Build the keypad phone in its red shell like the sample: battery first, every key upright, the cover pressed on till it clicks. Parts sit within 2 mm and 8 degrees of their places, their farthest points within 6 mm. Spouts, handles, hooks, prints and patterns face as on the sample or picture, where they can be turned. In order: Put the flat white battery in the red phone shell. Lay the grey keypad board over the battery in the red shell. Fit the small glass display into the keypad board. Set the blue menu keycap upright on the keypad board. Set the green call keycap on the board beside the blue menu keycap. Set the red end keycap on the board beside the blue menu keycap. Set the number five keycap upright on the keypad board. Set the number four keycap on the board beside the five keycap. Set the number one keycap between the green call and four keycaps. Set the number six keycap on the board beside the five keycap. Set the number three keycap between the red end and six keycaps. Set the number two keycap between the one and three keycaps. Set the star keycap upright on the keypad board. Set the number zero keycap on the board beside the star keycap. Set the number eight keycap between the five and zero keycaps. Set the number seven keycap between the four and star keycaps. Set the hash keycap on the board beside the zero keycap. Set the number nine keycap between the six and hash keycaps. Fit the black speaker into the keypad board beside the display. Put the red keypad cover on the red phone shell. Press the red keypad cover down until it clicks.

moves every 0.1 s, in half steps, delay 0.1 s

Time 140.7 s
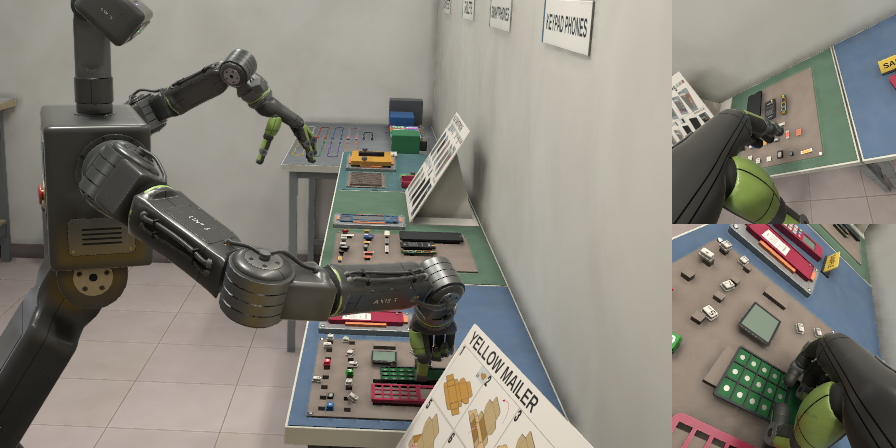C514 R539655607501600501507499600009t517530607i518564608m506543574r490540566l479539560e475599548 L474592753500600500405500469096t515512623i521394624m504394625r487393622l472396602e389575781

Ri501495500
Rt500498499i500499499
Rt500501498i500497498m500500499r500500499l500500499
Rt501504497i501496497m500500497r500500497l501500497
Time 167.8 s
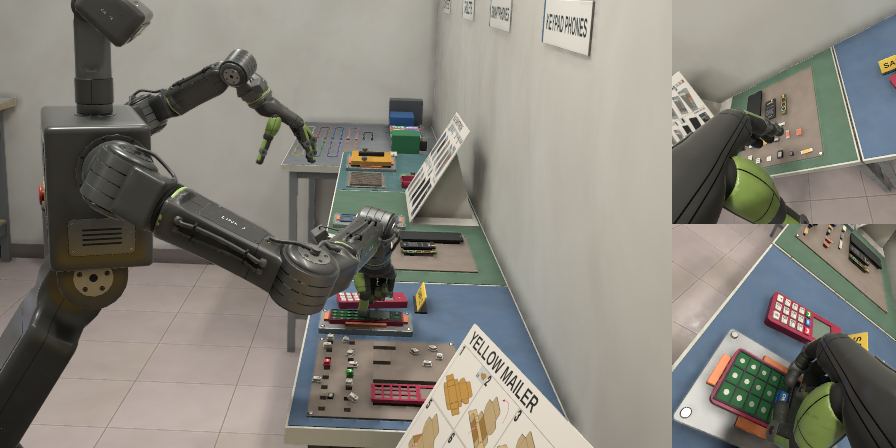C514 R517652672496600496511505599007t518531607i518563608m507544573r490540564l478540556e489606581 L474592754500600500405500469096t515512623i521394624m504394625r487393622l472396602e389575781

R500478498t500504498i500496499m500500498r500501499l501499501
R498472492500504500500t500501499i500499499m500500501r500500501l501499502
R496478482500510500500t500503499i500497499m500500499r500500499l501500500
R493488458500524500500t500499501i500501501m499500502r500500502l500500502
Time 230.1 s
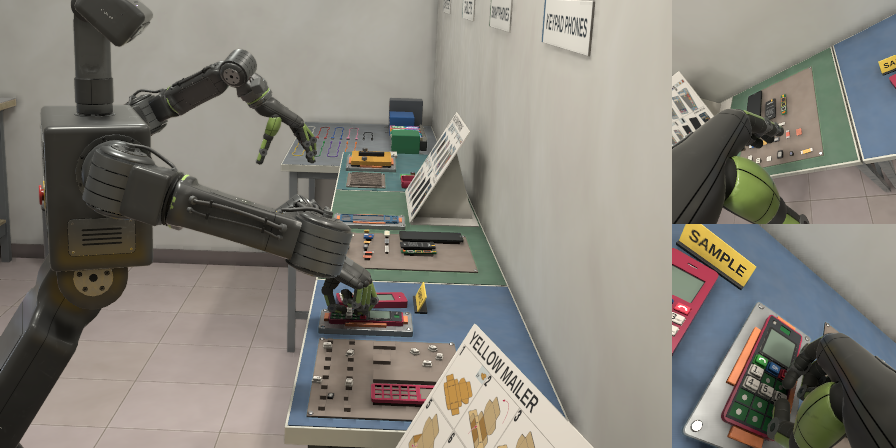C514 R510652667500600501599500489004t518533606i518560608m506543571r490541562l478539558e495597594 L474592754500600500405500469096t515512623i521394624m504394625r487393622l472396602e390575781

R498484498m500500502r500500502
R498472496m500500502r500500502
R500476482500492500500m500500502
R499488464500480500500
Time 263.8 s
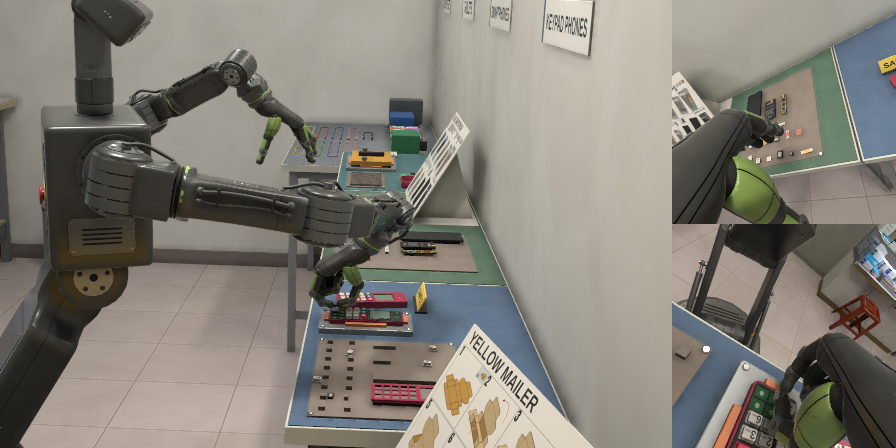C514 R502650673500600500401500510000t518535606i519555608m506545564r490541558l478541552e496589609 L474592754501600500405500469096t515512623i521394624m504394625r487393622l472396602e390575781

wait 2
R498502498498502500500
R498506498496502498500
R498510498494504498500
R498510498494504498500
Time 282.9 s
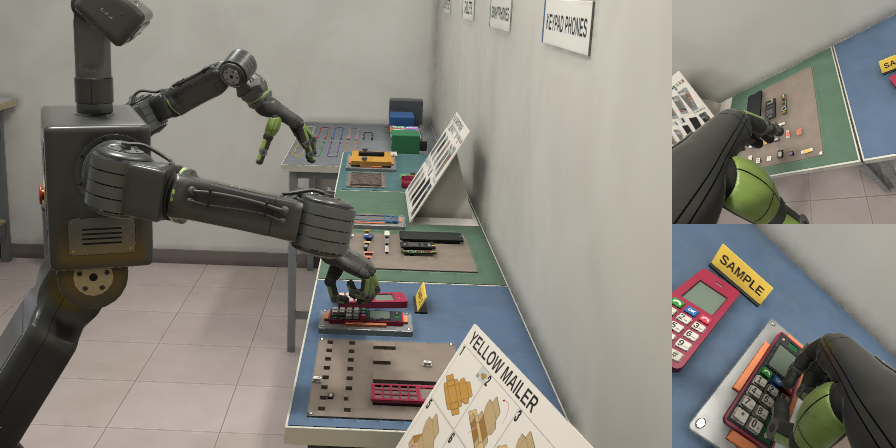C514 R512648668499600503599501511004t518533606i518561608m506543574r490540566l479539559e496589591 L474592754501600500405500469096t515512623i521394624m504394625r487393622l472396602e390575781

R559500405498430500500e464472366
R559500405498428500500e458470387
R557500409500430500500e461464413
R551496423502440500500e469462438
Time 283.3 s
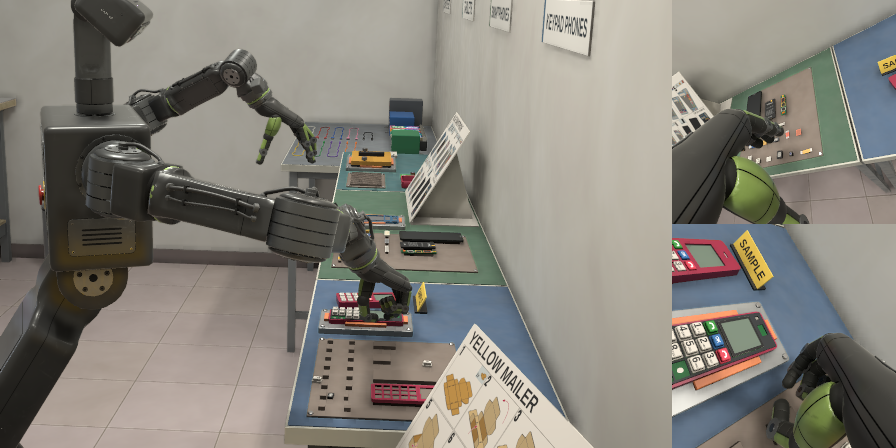C514 R525648648498600500581501559004t518533606i518561608m506543574r490540566l479539560e490582563 L474592753500600500405500469096t515512623i521394624m504394625r487393622l472396602e389575781

R543496437502452498500
R537498443500456498500
R535496446500456500500
R533498446500456500500
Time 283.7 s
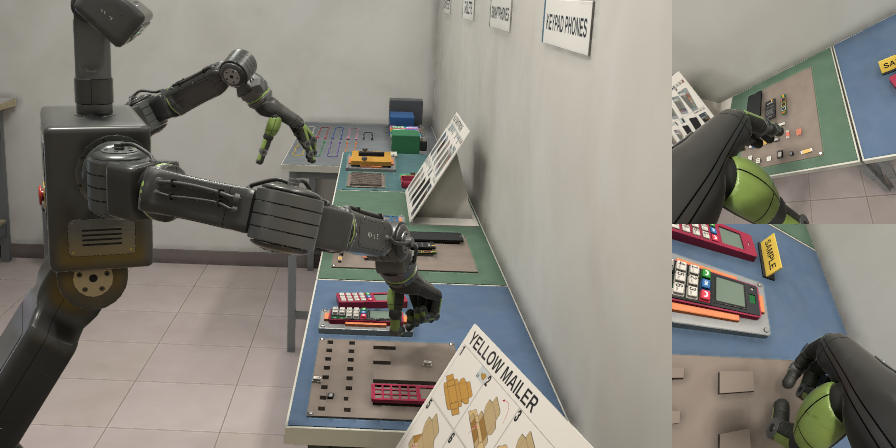C514 R535648634499600501555500584004t518533606i518561608m506543574r490540566l479539560e484577553 L474592754500600500405500469096t515512623i521394624m504394625r487393622l472396602e390575781

R533498446500456498500e494536494
R527506454502462498500e498542502
R518520466502470500500
R510526482500482500500
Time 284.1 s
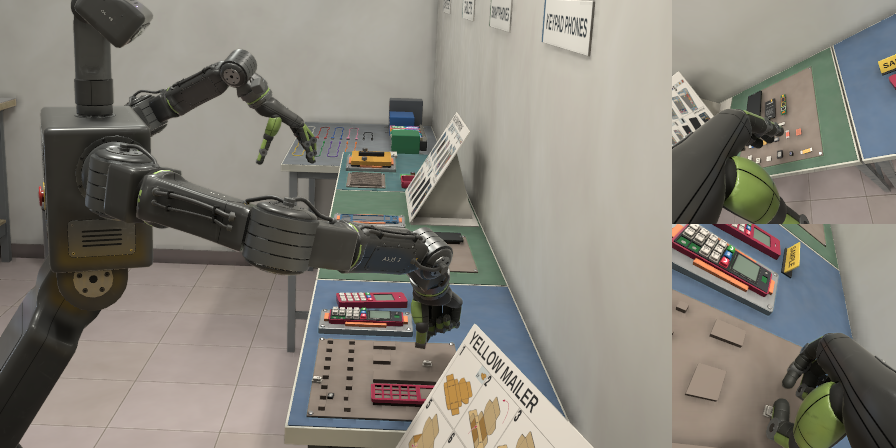C514 R542649623500600501529499596004t518533606i518561608m506543574r490540566l479539560e483583551 L474592753501600500405500469096t515512623i521394624m504394625r487393622l472396602e390575781

R502528492
R498516498
hold
R498498500
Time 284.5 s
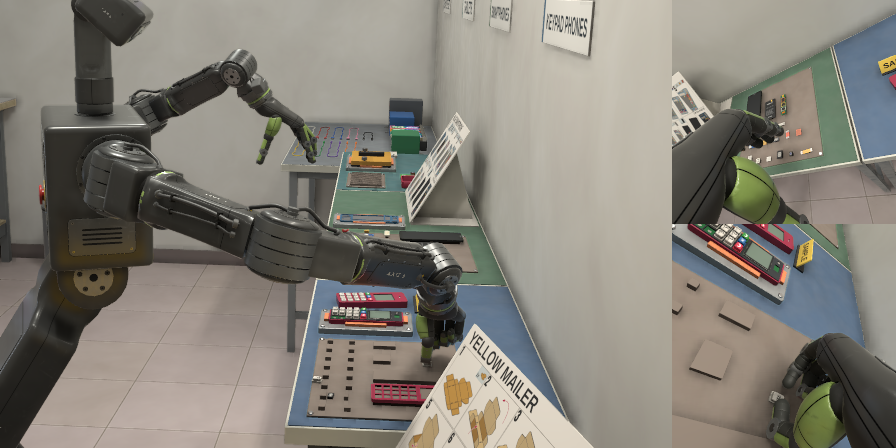C514 R543654622500600501524499597004t518533606i518561608m506543574r490540566l479539560e483587553 L474592753500600500405500469096t515512623i521394624m504394625r487393622l472396602e389575781

hold
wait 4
R498498502
hold
hold
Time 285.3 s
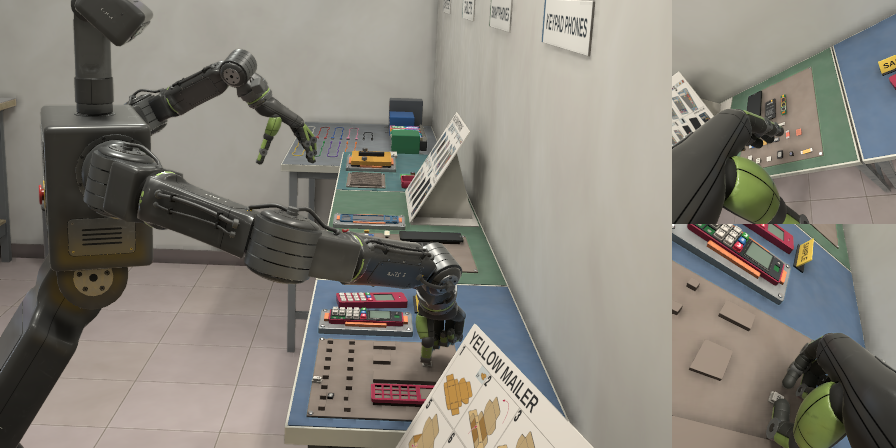C514 R543654622500600501524499597004t518533606i518561608m506543574r490540566l479539560e483587553 L474592753500600500405500469096t515512623i521394624m504394625r487393622l472396602e389575781

hold
R498502498
R498506498
R498508498
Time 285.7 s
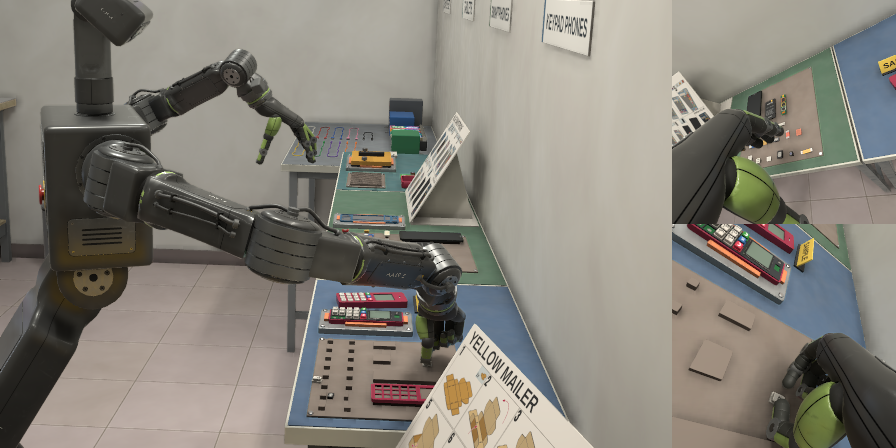C514 R543655622500600501524499597004t518533606i518561608m506543574r490540566l479539560e483587553 L474592753500600500405500469096t515512623i521394624m504394625r487393622l472396602e389575781

R498508498
hold
hold
Rt500505500i501494500
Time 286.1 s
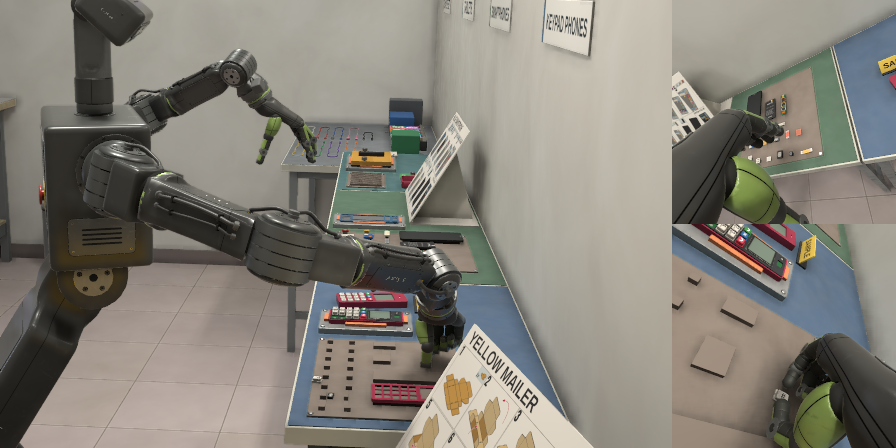C514 R543656622500600501524499597004t518533606i518561608m506543574r490540566l479539560e483588554 L474592753500600500405500469096t515512623i521394624m504394625r487393622l472396602e389575781

hold
R498498500
Ri501494499
Rt500499499i500497498m500500499l500500499
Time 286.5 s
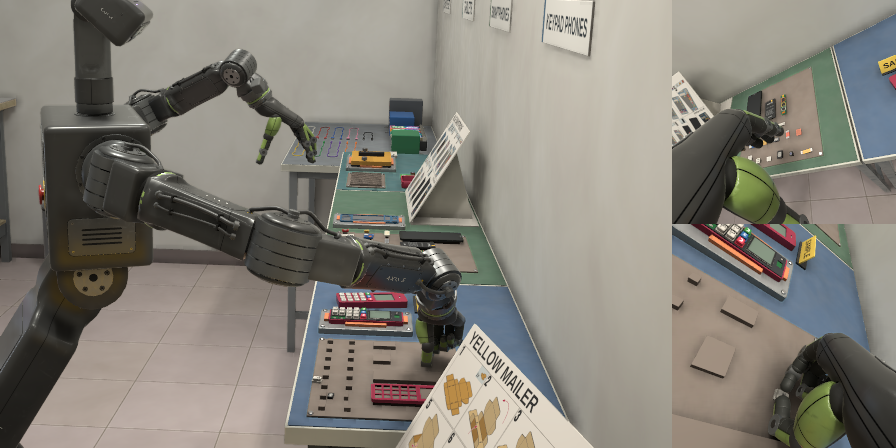C514 R543656622500600501524499597000t518536607i519557609m506543574r490540566l479539560e483588554 L474592753500600500405500469096t515512623i521394624m504394625r487393622l472396602e389575781

Rt500501497i500496497m500500497r500500497l500500498
Rt500502497l501500497
Rt501505497i501496498m500500497r500500497
Rt500505498m500500497r500500497l501501497
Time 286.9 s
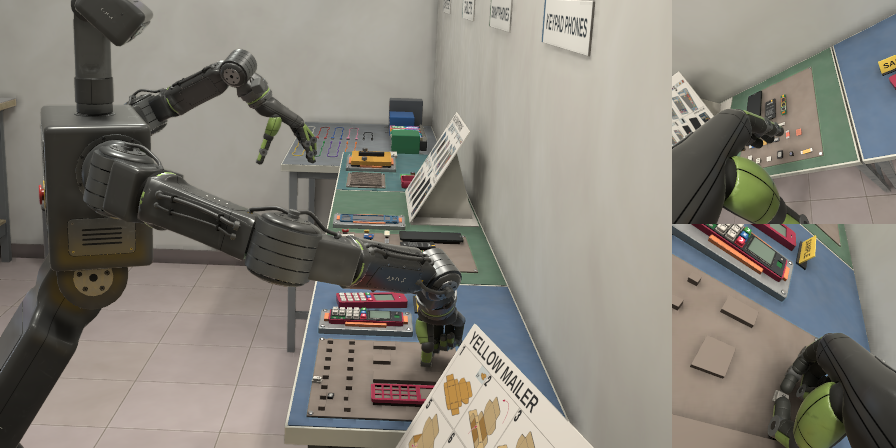C514 R543656622500600501524499597000t518535606i519555608m506543572r490540563l479539557e483588554 L474592753500600500405500469096t515512623i521394624m504394625r487393622l472396602e389575781

Rm500500497r500500497
Rm500500497l500500498
Rm500500497r500501497l500500498
R498492500
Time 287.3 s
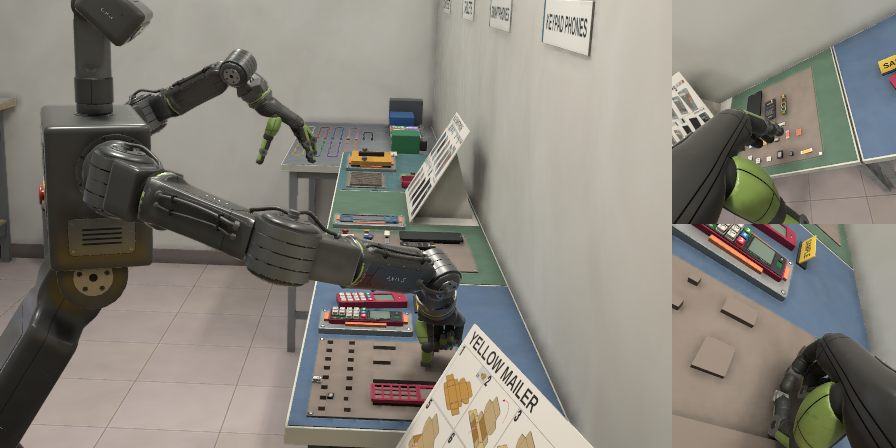C514 R543656622500600501524499597000t518535606i519555608m506543568r491540560l479539555e483588554 L474592753500600500405500469096t515512623i521394624m504394625r487393622l472396602e389575781

R498482500m500500497l500501498
R498464498
R496452500m500501498r499501499l500501499
R490454508500506500500
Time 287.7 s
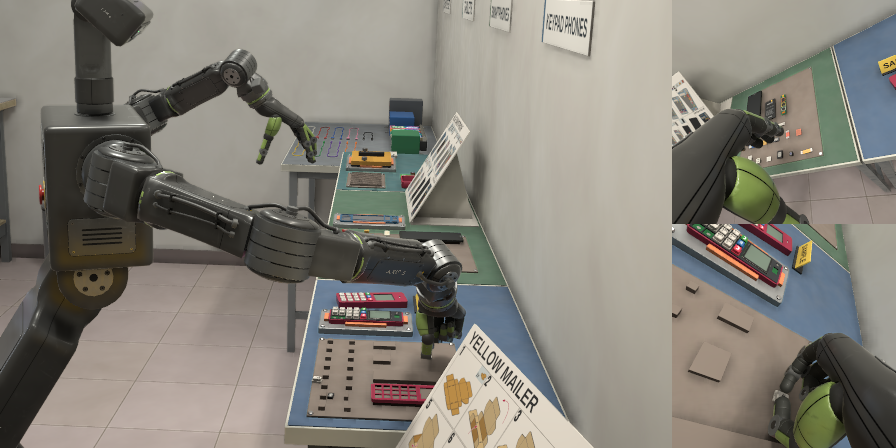C514 R543651622500600501524499597000t518535606i519555608m506543565r491541558l479540553e483586553 L474592753500600500405500469096t515512623i521394624m504394625r487393622l472396602e389575781

R482464518500516500500
R472480530498530500500
R461492543498542500500e500472496
R455498549500546500500
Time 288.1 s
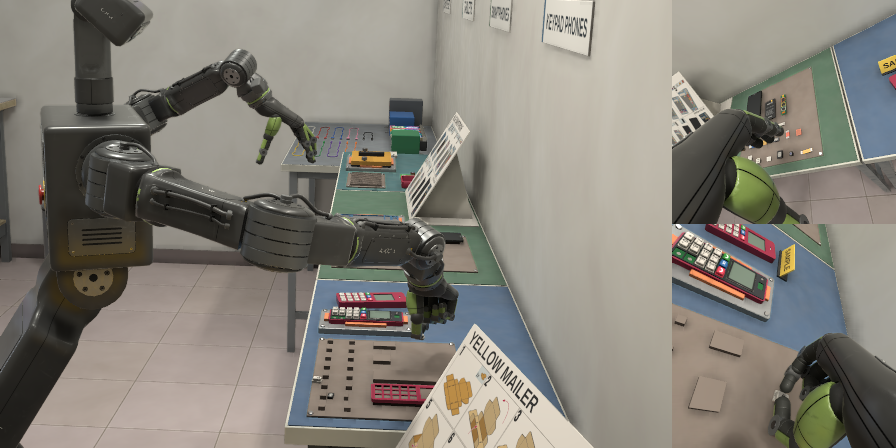C514 R538646628500600500543500590000t518535606i519555608m506544564r490541558l479541552e482580550 L474592753500600500405500469096t515512623i521394624m504394625r487393622l472396602e389575781

R453496551500546498500
R453498553500548500500
R455498553502548500500
R451498557502552500500
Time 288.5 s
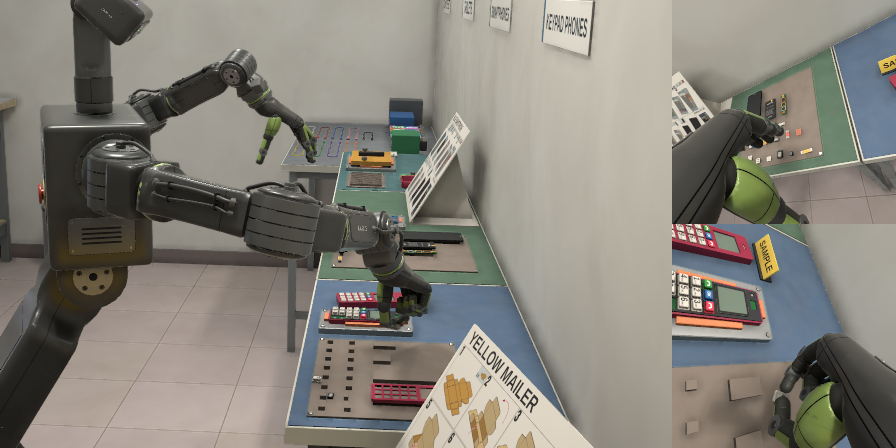C514 R529646638499600500568501574000t518535606i519555608m506544564r490541558l479541552e483578552 L474592753500600500405500469096t515512623i521394624m504394625r487393622l472396602e389575781

R443498565500560500500
R437496573500568498500
R429496581500574498500
R423496585502578498500
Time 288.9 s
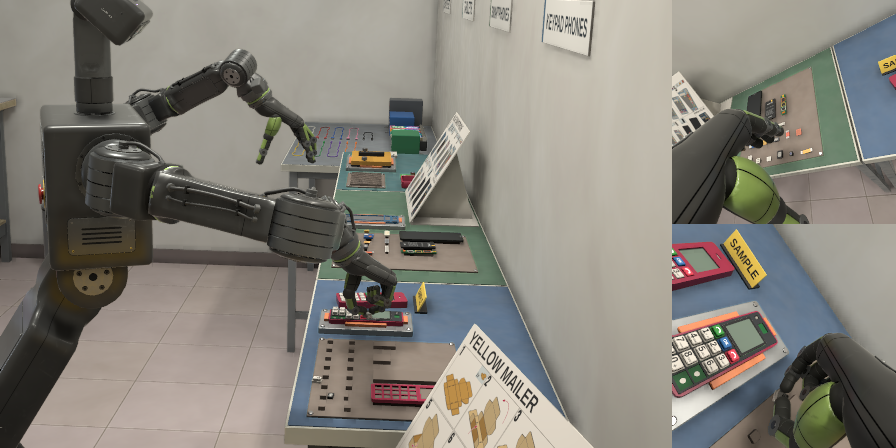C514 R516646653499600500593500537000t518535606i519555608m506544564r490541558l479541552e490583564 L474592753500600500405500469096t515512623i521394624m504394625r487393622l472396602e389575781

R431498575502568500500e528534644
R447504557500552500500e514524618
R470516530500530500500
R486528508500512500500
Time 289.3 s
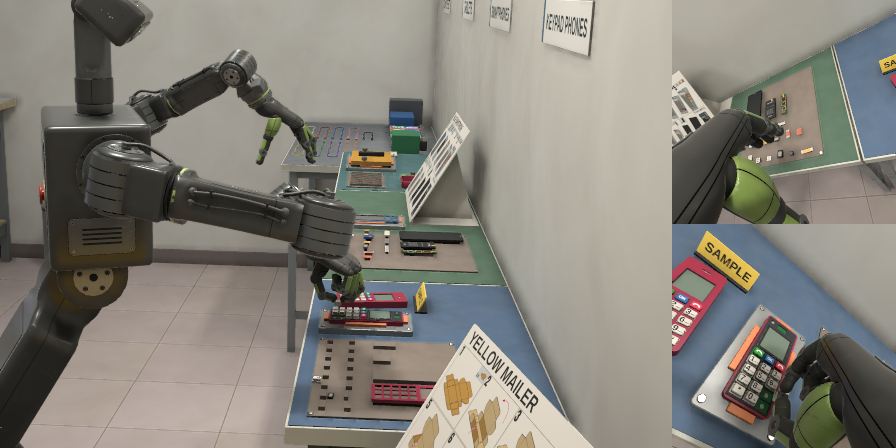C514 R503646668500600502600500493000t518535606i519555608m506544564r490541558l479541552e496590592 L474592754500600500405500469096t515512623i521394624m504394625r487393622l472396602e390575781

R498522496
hold
hold
hold
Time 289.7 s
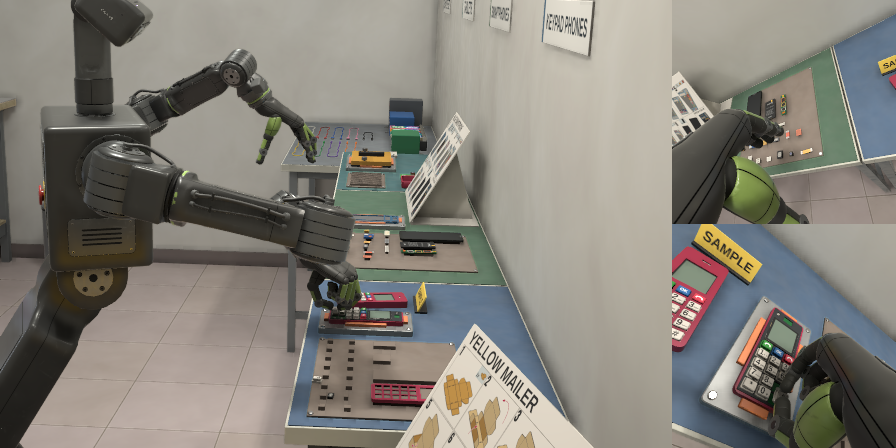C514 R503650668500600501600500490000t518535606i519555608m506544564r490541558l479541552e496593596 L474592753500600500405500469096t515512623i521394624m504394625r487393622l472396602e390575781

hold
hold
hold
hold
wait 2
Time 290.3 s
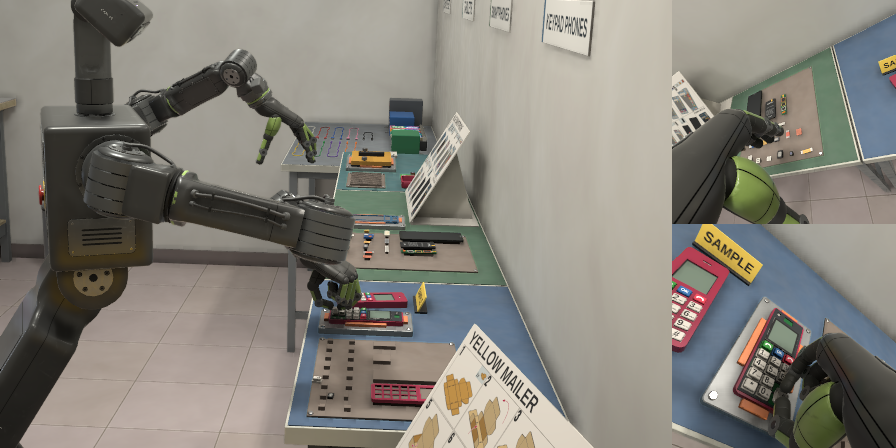C514 R503650668500600501600500491000t518535606i519555608m506544564r490541558l479541552e496593596 L474592754500600500405500469096t515512623i521394624m504394625r487393622l472396602e390575781

R498498496
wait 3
R500502498502504500500
R500506498502506500500
R498508498502506500500
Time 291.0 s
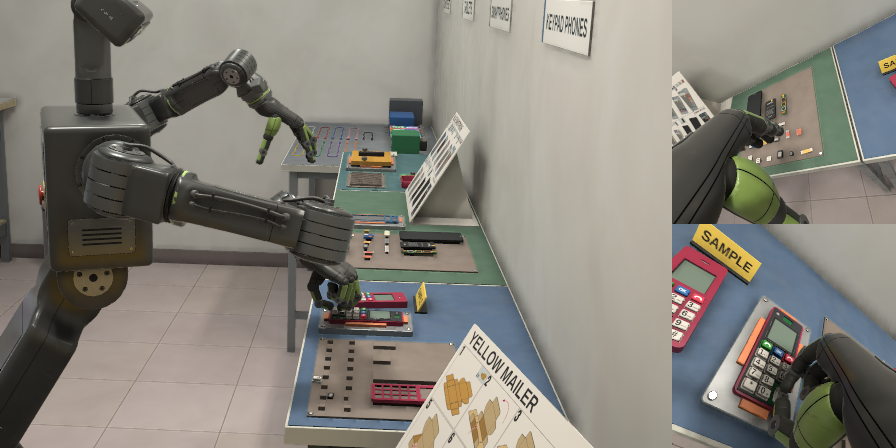C514 R503651668500600502599501489000t518535606i519555608m506544564r490541558l479541552e496593595 L474592754500600500405500469096t515512623i521394624m504394625r487393622l472396602e390575781

R498508498502506498500
R498504496502504498500
Rt501503499i500497499r500501500
Rt500501500i500499500
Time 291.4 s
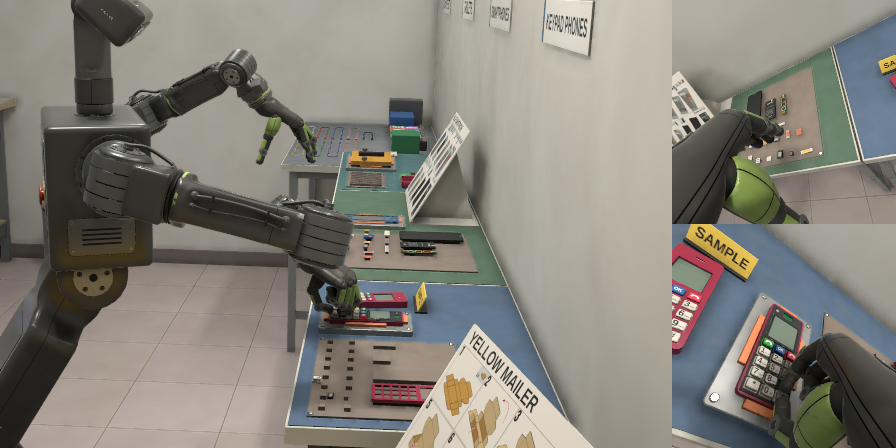C514 R503652668501600503599500486000t518535606i519555608m506544564r490541558l479541552e495595596 L474592754500600500405500469096t515512623i521394624m504394625r487393622l472396602e390575781

Rt500499500i500501500r500499500
Rt500496500i500504499r500499500
Ri500504500
Rt500499500i500505500m500499503r500500502l500499502
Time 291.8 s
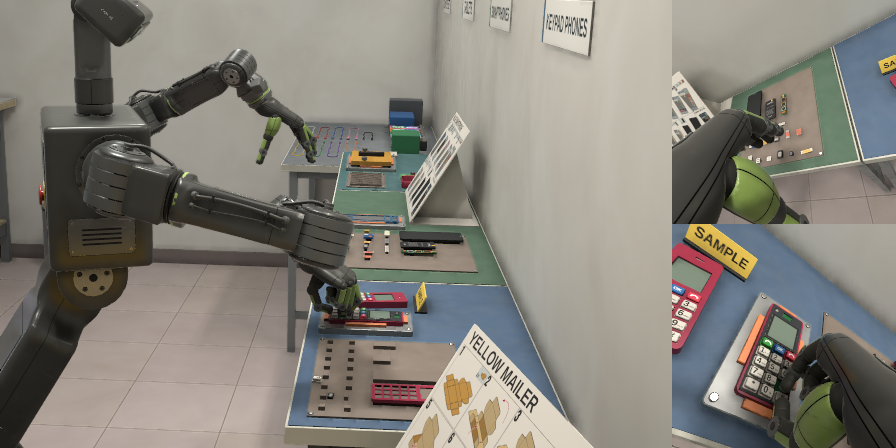C514 R503652668501600503599500486003t518533606i519557608m506544564r490541558l479541552e495595596 L474592754500600500405500469096t515512623i521394624m504394625r487393622l472396602e390575781

Rm500500506l501498503
Ri499501500m500499507r500499506l500499505
Rm500500506
Rm500500504r500500504l500500503
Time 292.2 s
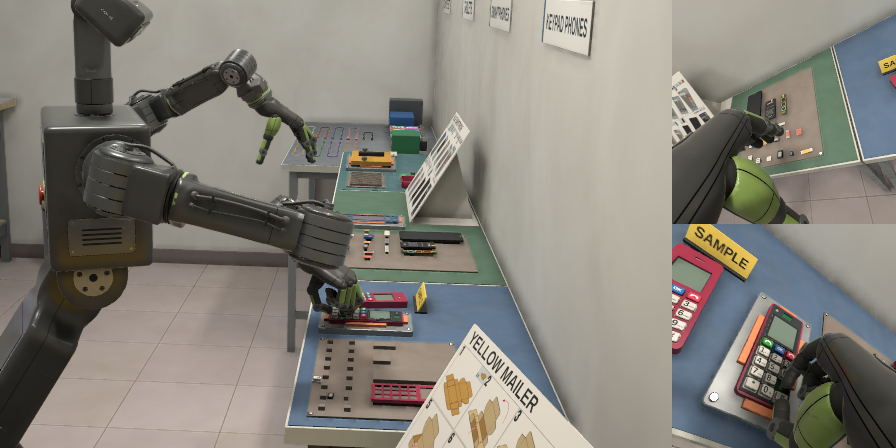C514 R503652668501600503599500486004t518533606i518561608m506543570r490540562l479539556e495595596 L474592754500600500405500469096t515512623i521394624m504394625r487393622l472396602e390575781

Rr500500502
Rt500499500i500501499m500500502r500500502l500500502
R498484498
R498472496
R498476486500492500500
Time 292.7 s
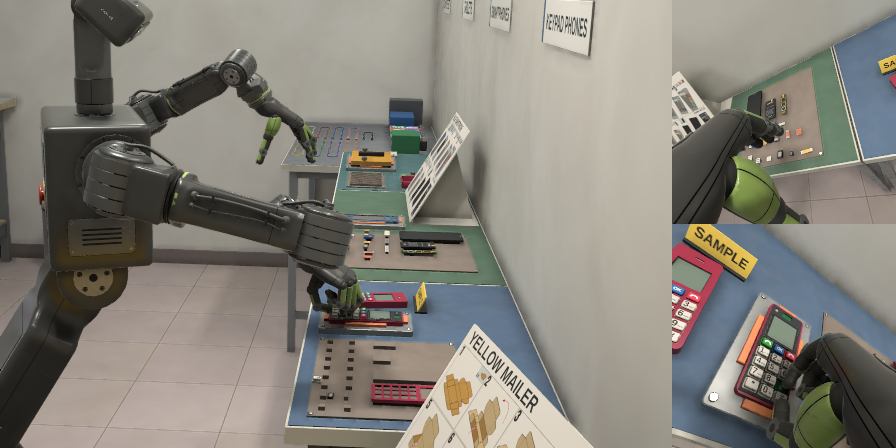C514 R503651668501600503599500486005t518533606i518561608m507543574r490540565l478539559e495594596 L474592754500600500405500469096t515512623i521394624m504394625r487393622l472396602e390575781

R498488468500480500500l501500500
R495494438500458500500e493476406
R493498410498438502500e478464358
R491498392498428502500e454460331
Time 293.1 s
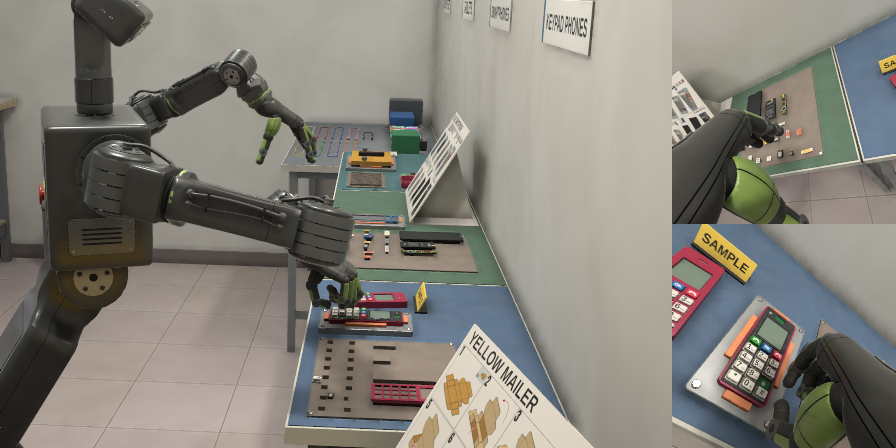C514 R502648661500600503600500502005t518532606i518562607m507543574r490540566l479539559e495590585 L474592754500600500405500469096t515512623i521394624m504394625r487393622l472396602e390575781

R486498386500424500500e424464323
R484500386498420500500e402460333
R486500390498422500500e390456358
R491498408500436500500e403462397
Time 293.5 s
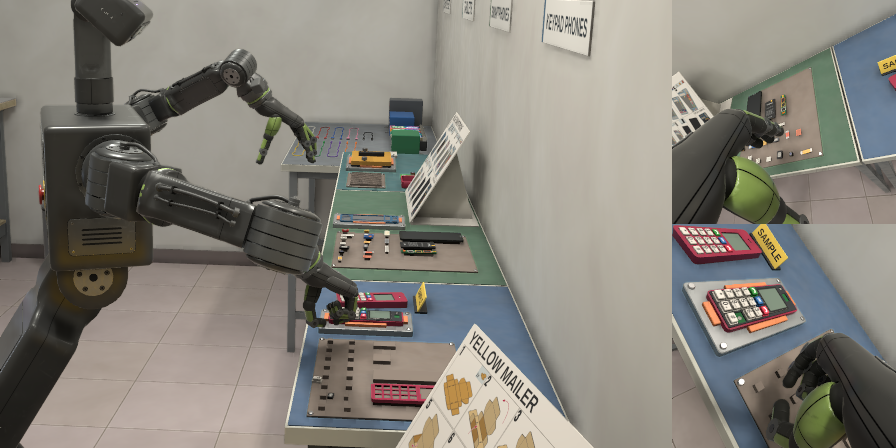C514 R500648637499600501584500555005t518532606i518562607m507543574r490540566l479539559e480582548 L474592753501600500405500469096t515512623i521394624m504394625r487393622l472396602e389575781

R493498426500448502500e421480431
R493498436500454502500e435488449
R493500438500454500500
R493498436500454500500
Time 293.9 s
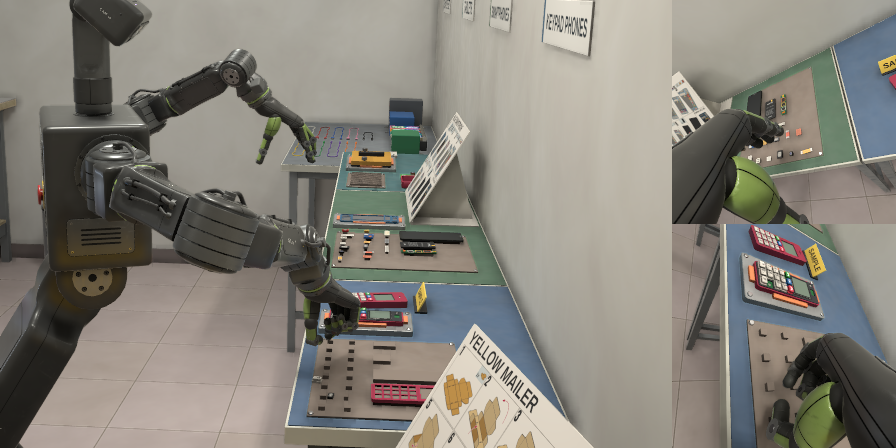C514 R498648620499600501554500584005t518532606i518562607m507543574r490540566l479539559e462577531 L474592753500600500405500469096t515512623i521394624m504394625r487393622l472396602e390575781

R491498436500456500500
R491502442500458500500
R491512454502464500500
R494522468502474500500
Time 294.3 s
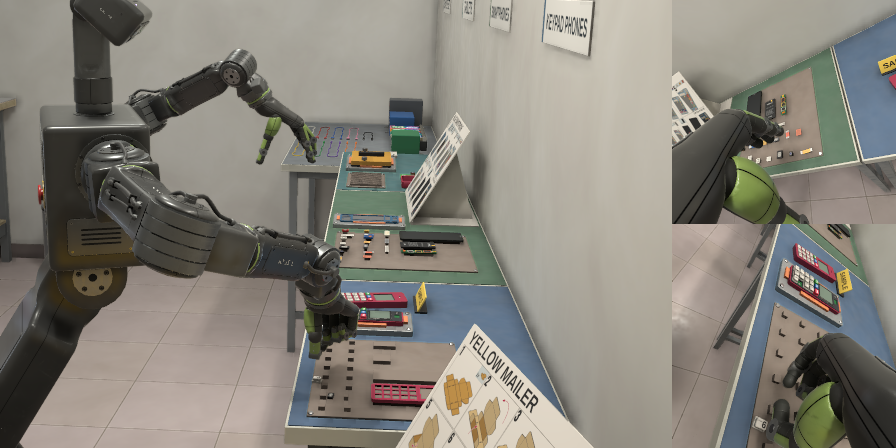C514 R497648607500600501526499597005t518532606i518562607m507543574r490540566l479539559e452577525 L474592753500600500405500469096t515512623i521394624m504394625r487393622l472396602e390575781

R496528484500486500500
R496524494
R496512500
hold
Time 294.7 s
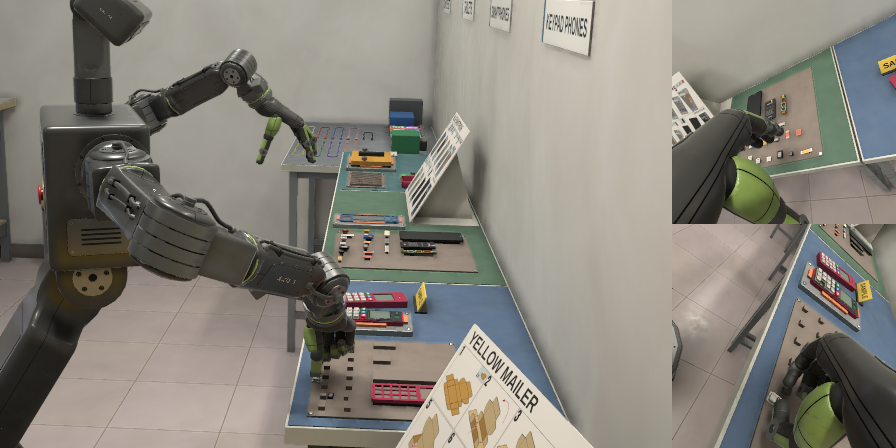C514 R496654603500600501514499599005t518532606i518562607m507543574r490540566l479539559e451577525 L475592753500600500405500469096t515512623i521394624m504394625r487393622l472396602e390575781

hold
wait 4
R500498502
hold
hold
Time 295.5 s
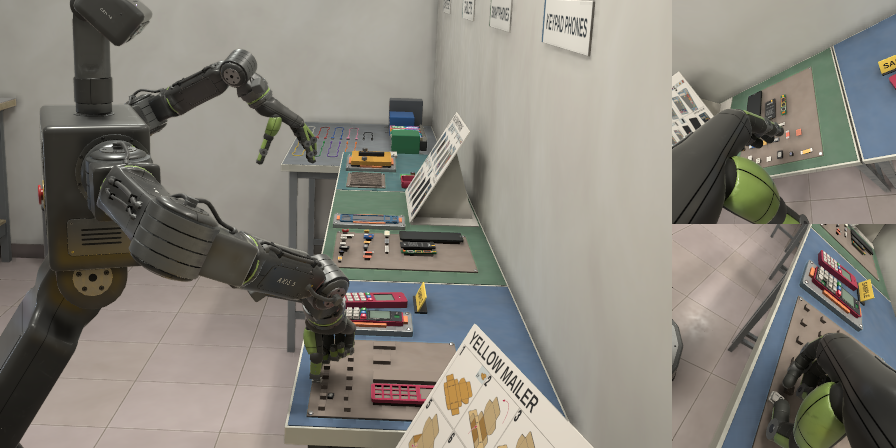C514 R496654603500600501514499599005t518532606i518562607m507543574r490540566l479539559e452577526 L474592753500600500405500469096t515512623i521394624m504394625r487393622l472396602e390575781

R498502500
R496506500
R496508500
R498508500
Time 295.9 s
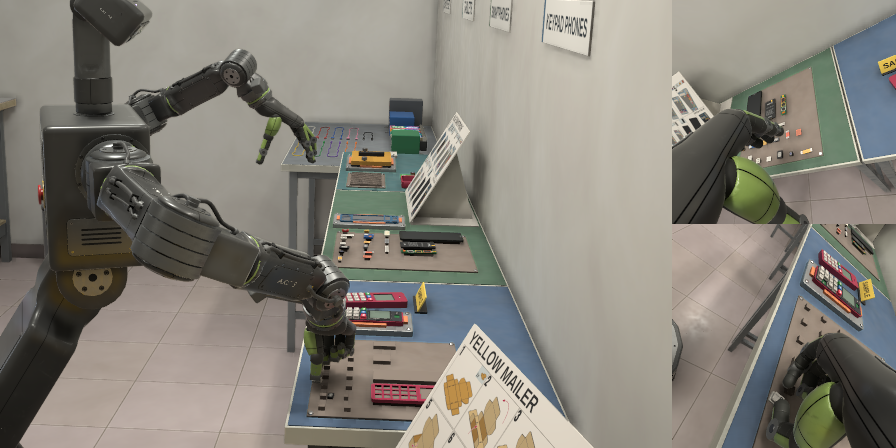C514 R496655603500600501514499599005t518532606i518562607m507543574r490540566l479539559e452577526 L474592753500600500405500469096t515512623i521394624m504394625r487393622l472396602e390575781

R498506498
hold
hold
Rt500505500i501496500
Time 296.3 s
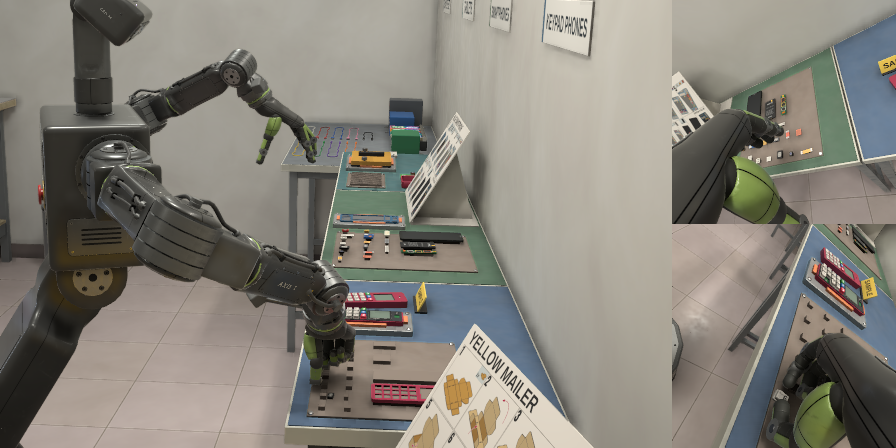C514 R496657603500600501514499599005t518532606i518562607m507543574r490540566l479539559e453577526 L474592753500600500405500469096t515512623i521394624m504394625r487393622l472396602e390575781

hold
Ri501496500
Ri500496500
Ri500496500
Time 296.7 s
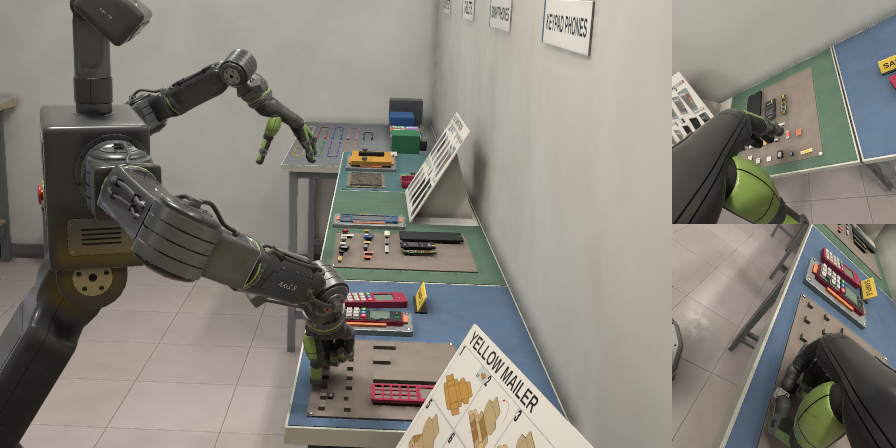C514 R496656603500600501514499599000t518537606i519558607m507543574r490540566l479539559e453577526 L474592753500600500405500469096t515512623i521394624m504394625r487393622l472396602e390575781

Rt500497500i500499500
Rt500500498i500498498m500500498r500500498l500500499
R498498500t500502498m500500497r500500497l500500497
Rt500504498i500496498m500500497
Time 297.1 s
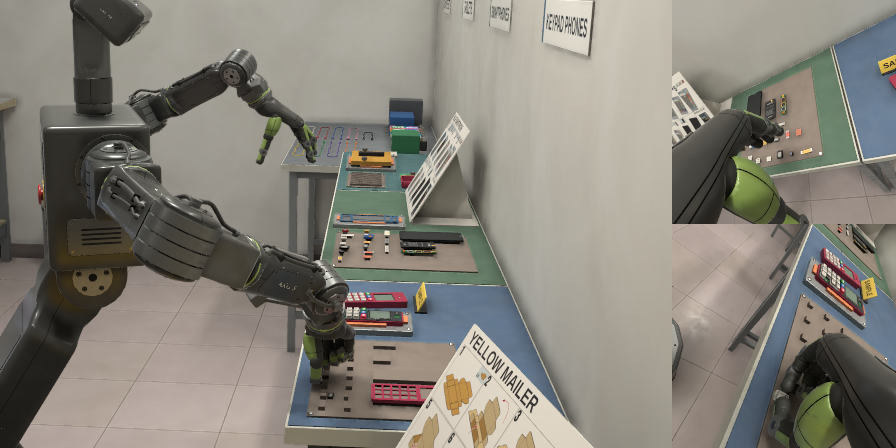C514 R496656603500600501514499599000t518535606i519556607m507543573r490540565l479539559e453577526 L474592753500600500405500469096t515512623i521394624m504394625r487393622l472396602e390575781

Rm500500497r500500497
Rm500500497r500500497l501501498
Rm500500497l501501498
Rm500500497r500500497l500501498
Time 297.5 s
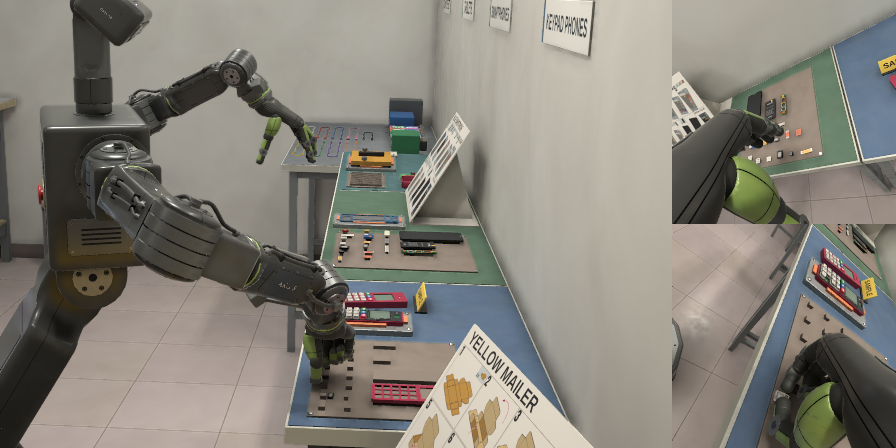C514 R496656603500600501514499599000t517535606i519556607m507543569r490540561l479540556e453577526 L474592753500600500405500469096t515512623i521394624m504394625r487393622l472396602e390575781

Rm500500497r500501498l500500498
R498492500
R498486500m500501498r500501498l500501498
R498470500
R500456502500498498500
